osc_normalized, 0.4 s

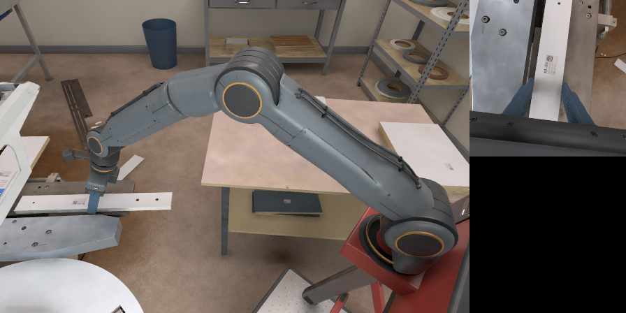R 756 348 196, 28 27 -92, 69 -72 0, 55. Camera 87 505 939, 45 -56 -69, -76 -65 4

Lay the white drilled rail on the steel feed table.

[0.003, 0.001, -0.004, -0.012, 0.004, 0.000, -0.04]
